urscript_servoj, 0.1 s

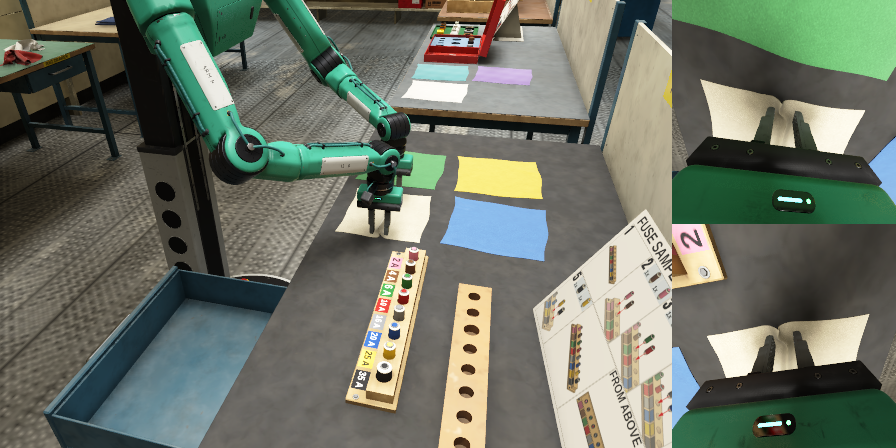R joints 32 19 -65 75 37 -77 -42, 520 -96 814, 0 0 -100, -100 -3 0, 27. L joints 27 17 -57 76 32 -80 -44, 516 103 814, 0 0 -100, 100 1 0, 27. Torso joints 886. Base. Camera 738 -1209 1555, -24 81 -54, 96 27 -3
servoj([0.5525, 0.3258, -1.1275, 1.3099, 0.6525, -1.3403, -0.7296]) # right
rq_move(192) # right
servoj([0.4643, 0.3033, -0.9862, 1.3335, 0.5541, -1.3901, -0.7642]) # left
rq_move(191) # left
set_torso([0.886])
set_base([0.000, 0.000, 0.0000])

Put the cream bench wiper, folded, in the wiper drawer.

servoj([0.5517, 0.3247, -1.1277, 1.3023, 0.6533, -1.3348, -0.7332]) # right
rq_move(195) # right
servoj([0.4633, 0.3013, -0.9872, 1.3270, 0.5537, -1.3857, -0.7658]) # left
rq_move(194) # left
